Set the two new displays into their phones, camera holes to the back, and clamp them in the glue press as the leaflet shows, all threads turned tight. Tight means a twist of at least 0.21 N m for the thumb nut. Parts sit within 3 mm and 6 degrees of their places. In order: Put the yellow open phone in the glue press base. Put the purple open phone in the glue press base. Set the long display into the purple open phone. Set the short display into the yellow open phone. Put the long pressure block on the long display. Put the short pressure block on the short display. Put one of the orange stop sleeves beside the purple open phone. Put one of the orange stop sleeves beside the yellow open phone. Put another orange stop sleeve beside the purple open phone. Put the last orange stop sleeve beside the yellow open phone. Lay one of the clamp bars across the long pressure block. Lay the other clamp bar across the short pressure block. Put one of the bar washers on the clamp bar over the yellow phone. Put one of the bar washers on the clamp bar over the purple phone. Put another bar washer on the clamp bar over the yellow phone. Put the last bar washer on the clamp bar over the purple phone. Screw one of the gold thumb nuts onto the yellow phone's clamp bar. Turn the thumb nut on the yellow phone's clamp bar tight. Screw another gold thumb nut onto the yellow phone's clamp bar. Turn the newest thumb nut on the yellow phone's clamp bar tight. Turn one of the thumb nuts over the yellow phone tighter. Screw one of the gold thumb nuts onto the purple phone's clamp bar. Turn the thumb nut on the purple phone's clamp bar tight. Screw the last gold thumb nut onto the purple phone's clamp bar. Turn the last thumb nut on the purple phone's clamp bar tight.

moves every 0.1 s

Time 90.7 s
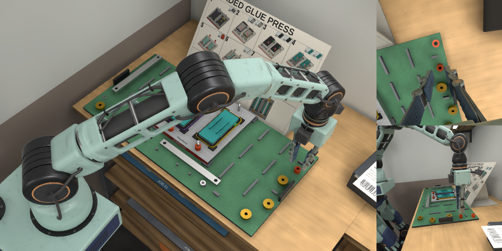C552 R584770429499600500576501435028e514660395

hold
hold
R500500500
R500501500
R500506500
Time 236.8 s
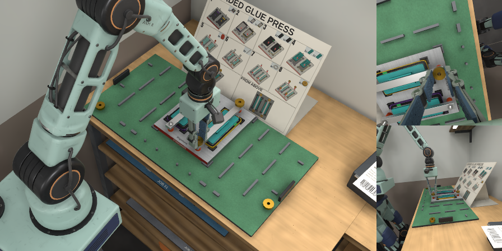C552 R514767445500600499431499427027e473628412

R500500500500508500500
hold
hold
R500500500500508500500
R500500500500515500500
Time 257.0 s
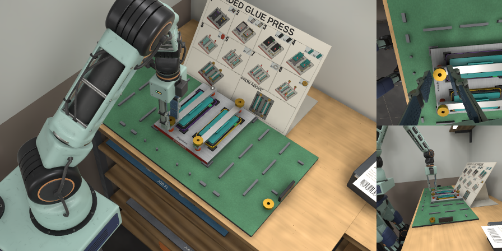C552 R494767462500600499541501591037e486632404

R500500500500441500500
R500500500500441501500e523512487
R501500500500441500500
R501500500500442500500
R500500500500446500500
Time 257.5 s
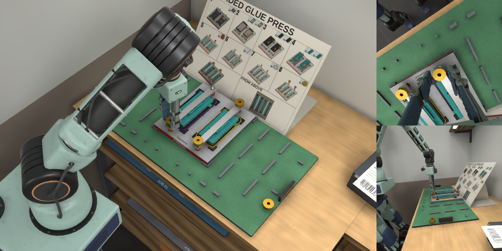C552 R493767462500600499436501577037e497638398

R500500501500466500500
R500500500500488500500
hold
hold
R500500500500501500483
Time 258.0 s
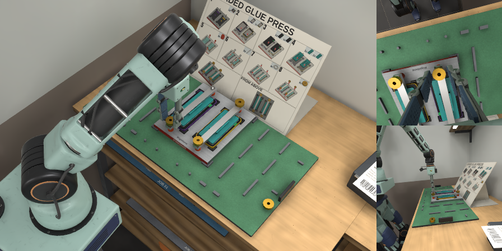C552 R494767462500600499422501562037e500640396

R500501500500505500500
R500501500500526500500e494496504
R499500500500547500500
R499500500500557500500
R499501500500559500500
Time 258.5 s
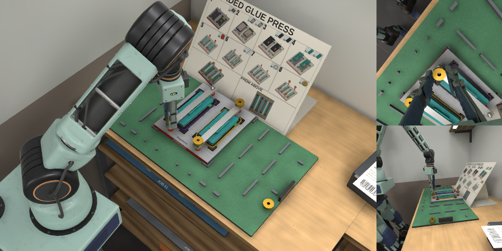C552 R494767462500600499482501598029e494636399

R499501500500559500500
R499501500500559500500
R499501499500560500500
R498501499500559500500
R498501499500559500500
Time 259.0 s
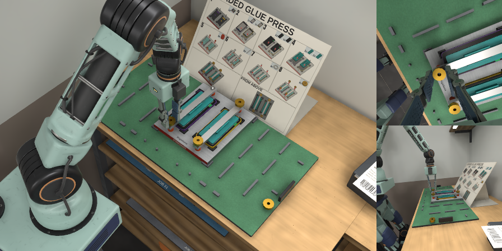C552 R494767462500600500581500559029e484631406

R498501499499559500500
R498501499499559500500
R498501499500559500500e486497510
R498502499500559500500
R498502499499559500500
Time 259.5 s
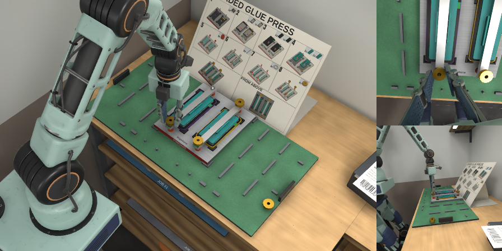C552 R494767462500600500588499452029e475628412

R498502499499559500500
R498502498500559500500
R498502498500559500500
R497502498499559500500
R497502498499559500500
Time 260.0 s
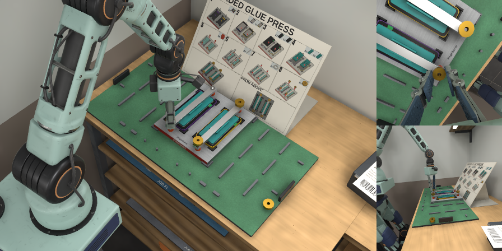C552 R494767462501600499495499400029e466627418

R497502498500559500500
R497502498500559500500e488502509
R497502498499559500500
R497502498499559500500
R497502498499559500500
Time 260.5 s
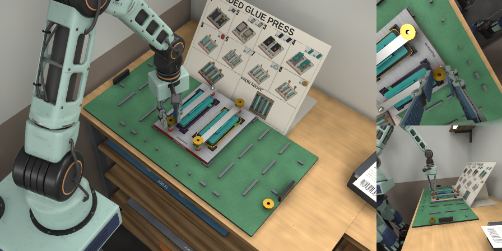C552 R494767462501600499413500451029e458628423

R497502498499559500500
R497502498499558500500
R497503498500559500500
R497503497499554500500
R497503498499534500500
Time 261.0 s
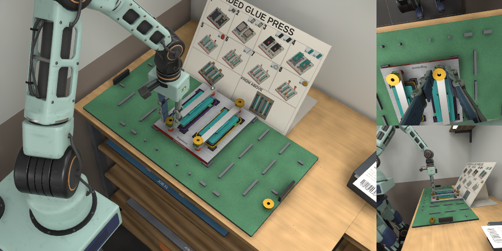C552 R494767463500600500420500560029e450630429

hold
R497502498499502501500
R497502498499500501500
hold
R500500500500500500500
hold
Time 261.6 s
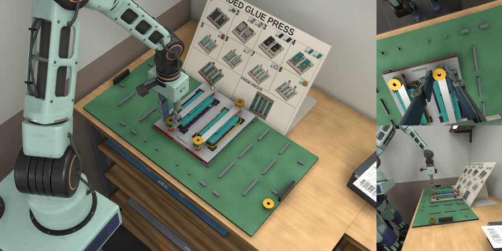C552 R494767463501600500424501565029e448630429

hold
hold
R498501499499473501510
R497502498499449501508
R498502498499441501500
R500501499500441501500
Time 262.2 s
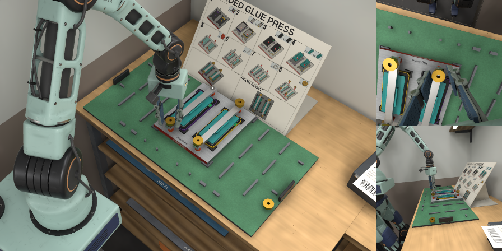C552 R493768462500600499401500510037e453629427

R500500500500440501500
R500499501500441501500
R500499501500441501500
R500500500500441501500
R500500500500440501500
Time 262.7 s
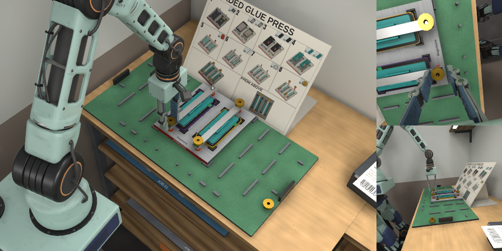C552 R493768462500600499448499414037e461628421

R500500500500441501500
R501500500500441501500
R501500500500441501500e518500488
R500500500500441500500
R500500500500441500500
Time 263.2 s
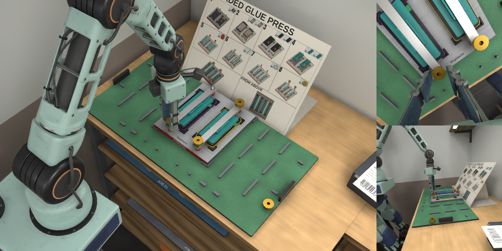C552 R494768462500600499555499416037e470628416

R499500500500441501500
R500500500500441501500
R501500500500441501500
R500500501500442500500
R500500501500441500500
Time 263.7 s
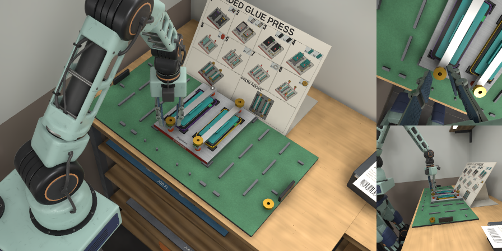C552 R493768462500600499599500513037e478629410

R500500500500441500500e520506488
R501500500500442501500
R501500500500441501500
R500500500500441500500
R500500500500442500500
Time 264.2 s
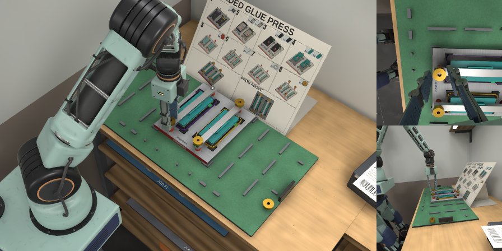C552 R494768462500600499531501595037e488633404

R500500500500442500500
R501500500500441500500
R500500500500441500500
R500500500500446500500e520514488
R500500500500466500500
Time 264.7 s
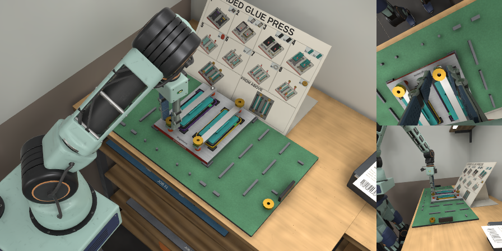C552 R493768462500600499430501571037e499639397

R500500500500488500500
hold
hold
R500500500500501500483
R500500500500505500500
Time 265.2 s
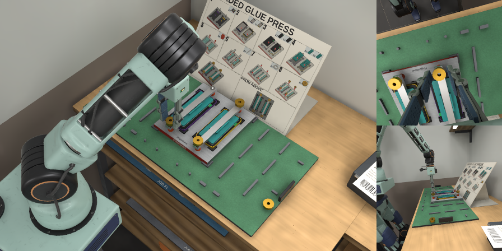C552 R493768462500600499423501563035e500640397

R500500500500525500500
R499500500500547500500
R499501500500557500500
R499501500500559500500
R499501500500559500500
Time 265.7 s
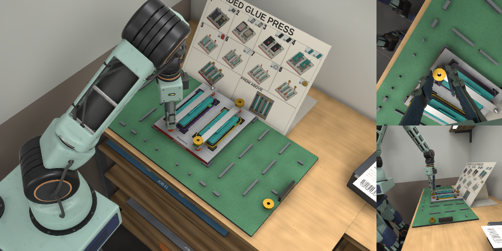C552 R494768462500600499493501600029e492635402

R499501500500560500500
R499501499500559500500
R499501499500559500500
R499501499500559500500
R498501499499558500500
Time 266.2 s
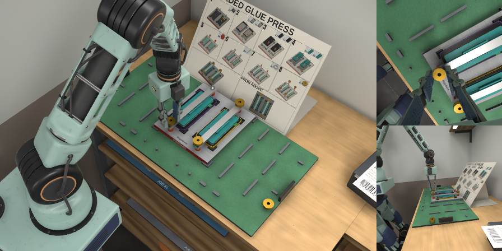C552 R494768462500600500581501558029e482630408

R498501499499558500500
R498502499499559500500e485497510
R498502498499559500500
R498502498499559500500
R497502498499559500500
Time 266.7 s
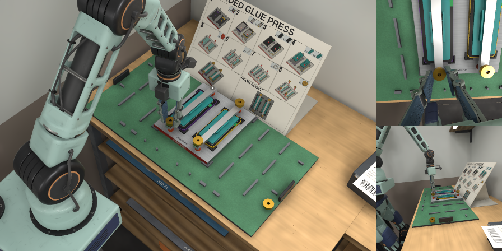C552 R494767462500600499582500442029e473628414

R497502498499558500500
R497502498499559500500
R497502498499559500500
R497502498499559500500
R497502498499558500500
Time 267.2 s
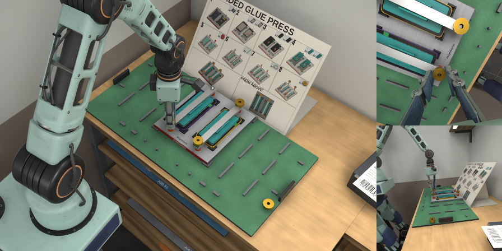C552 R494767462500600499495499400029e464628419

R497502498499558500500
R497502498499559500500e487502510
R497503498499559500500
R497503498499558499500
R497503498499559499500
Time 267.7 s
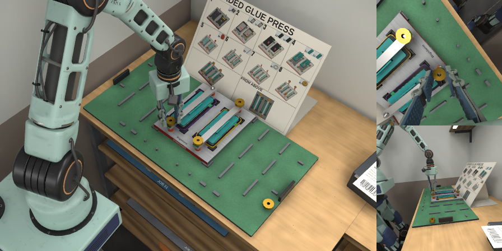C552 R494767462500600499404500471029e456629425

R497503498500559500500
R497503498500559500500
R497503498499555500500
R497503498498534500500
hold
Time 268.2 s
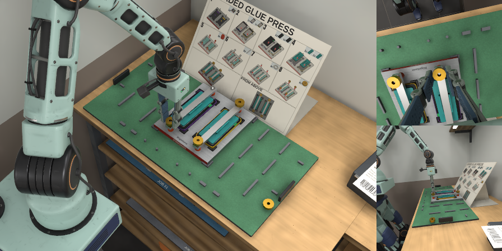C552 R494767462501600500422501563029e448631430

R497503498499501501500
hold
hold
R500500500500500500500
hold
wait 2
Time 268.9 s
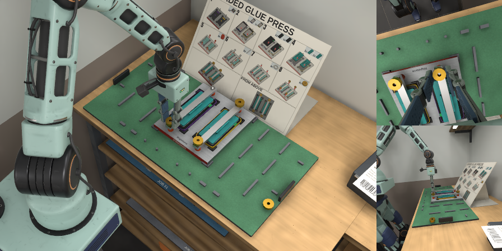C552 R494767462501600500424501565029e448631430

R499501499499474501510
R498502498499449501508
R498502498499441501500
R499500500500441501500
R500500500500441501500
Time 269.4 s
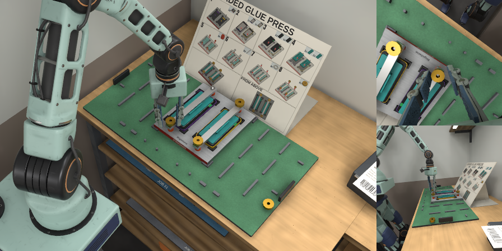C552 R493768462500600499403500477039e454629426

R500500500500441501500
R500500501500441501500
R501500501500441501500
R500500500500441501500
R500500499500442501500
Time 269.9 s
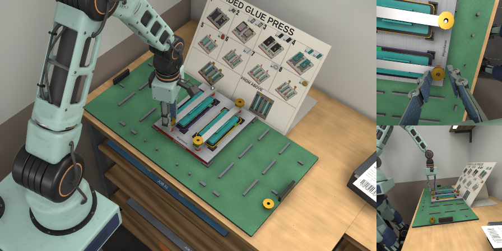C552 R493768462500600499480499402037e462628421

R500500500500442501500
R500500500500441501500
R500500500500441501500e518500488
R500500500500442501500
R501500500500441500500
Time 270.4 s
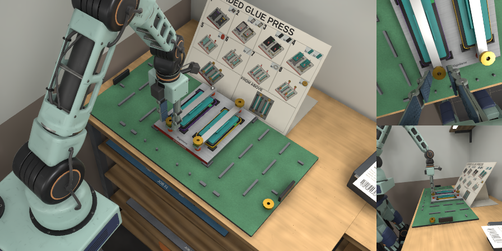C552 R494768462500600499579499439037e471628415

R500500500500441500500
R500500500500441501500
R500500500500441501500
R501499501500441500500
R500499501500441500500
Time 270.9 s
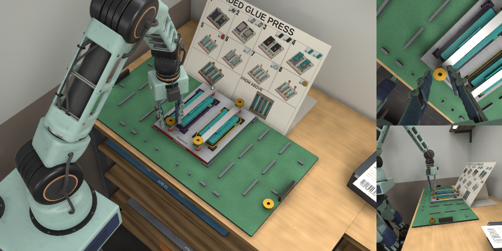C552 R493768462500600499589500545037e479630410

R500500500500441501500e520507487
R500500500500441501500
R501500500500441500500
R500500501500441500500
R500500500500441500500
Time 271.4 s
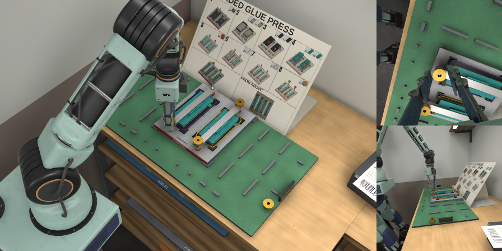C552 R493768462500600499497501600037e489634403

R501500500500442500500e521512487
R500500500500441500500
R500500500500446500500
R500500500500466500500
R500500500500488500500
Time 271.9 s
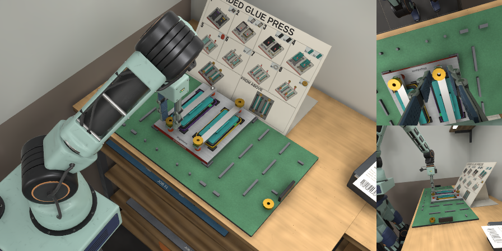C552 R494768462500600499422501563037e499639397

hold
hold
R500501500500501500463
R500500500500505500500
R500500500500525500500
R499500500500546500500
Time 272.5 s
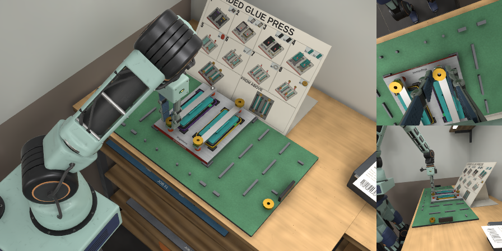C552 R494768462500600499434501575029e497638398

R499500500500555500500
R499500500500557500500
R499500500500558500500
R499501500500558500500
R499501499500557500500
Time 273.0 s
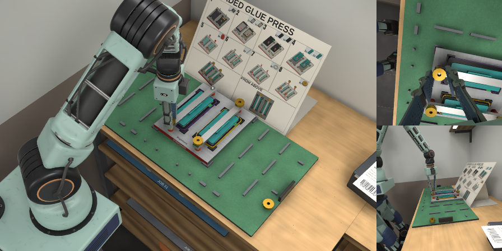C552 R494768462500600499535501594029e487633405

R499501499500557500500
R499501499500557500500
R498501499499557500500
R498501499499558500500e486496511
R498501499499558500500
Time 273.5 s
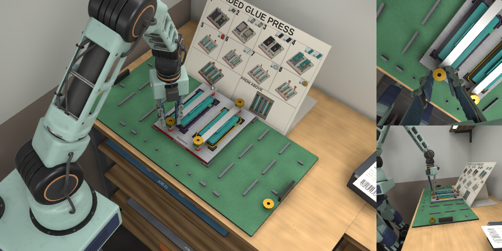C552 R494768462500600499599500512029e478629410

R498501498500557500500
R498501498500556500500
R498502498499557500500
R497502498499557500500
R497502498499558500500
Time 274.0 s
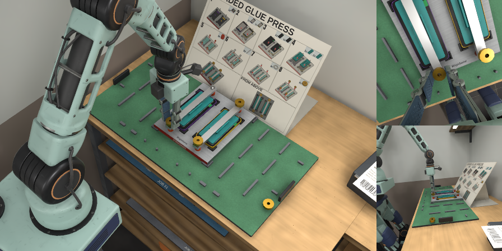C552 R494768462500600500557500418029e469628416

R497502498499557500500
R499502499500557500500
R500502499499558500500
R500502498499558500500e488502509
R500502497499558499500
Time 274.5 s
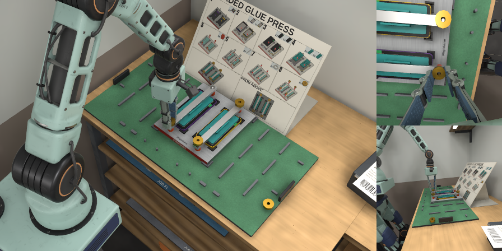C552 R494768463500600500453499412027e462628421

R499502497499557499500
R499502496499554500500
R499502496499541500500
R498502496499526500500
R498502495499519500500
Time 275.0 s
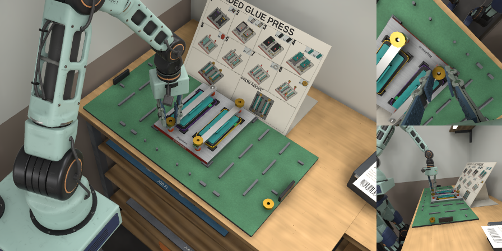C552 R494768463500600500403500477027e455629426

R498502495499518500500
R498502495498518500500
R497502495498518500500
R497502495498517500500
R497502495499518500500
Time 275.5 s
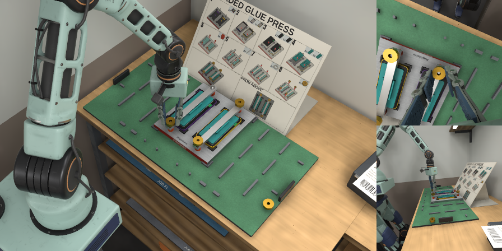C552 R494768463500600500401500511027e452630428

R497502495499518500500
R497502495498517500500
R497502495498512501500
R496502495498508501500
R496502495498506501500
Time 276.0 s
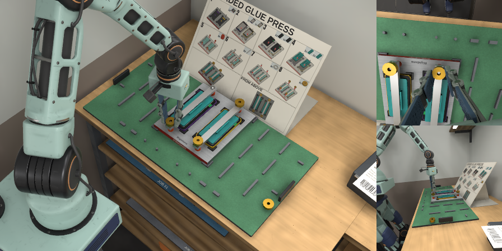C552 R494768463501600500407500537027e450630429

R496502495498506501500
R496502495498506501500
R496502495498505501500
R496502495498505501500
R496502495498506501500
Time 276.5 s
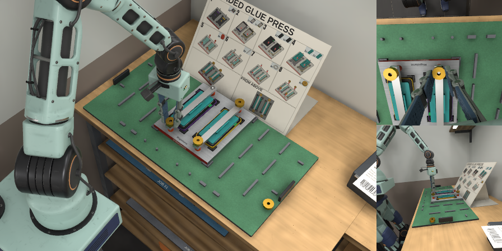C552 R494768463501600500411500546027e449631430

R496502495498506501500
R496502495498506501500
R496502495498506501500
R496502495498506501500
R496502495498506501500
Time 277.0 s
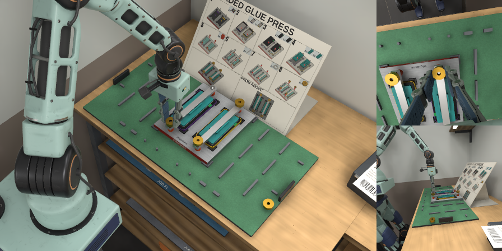C552 R495768463501600500418500557027e448631430

R496502495498506501500
R500500500500498500500
R500500500500496500500
hold
hold
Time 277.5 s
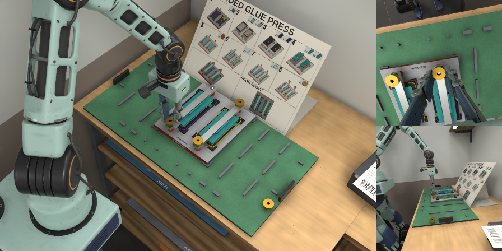C552 R495768463501600500419500559027e448631431

hold
R499500500500506500500
R499500499500511500500
R499500500500509500500e493502504
hold
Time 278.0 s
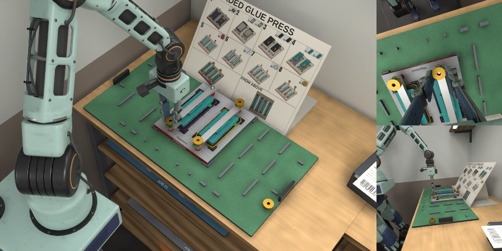C552 R495768463501600500425500566027e446632431

hold
R499500500500501500512
hold
hold
hold
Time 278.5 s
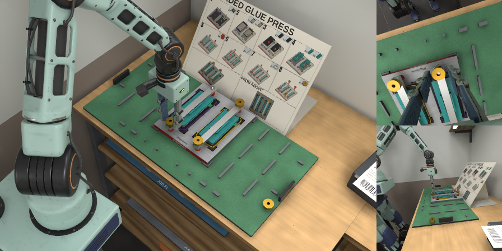C552 R494768463501600500426500567039e446632432

R501498500
R501491500
R501484499500499500500e492495494
R504486496500494500500e492496495
R509492492500488500500
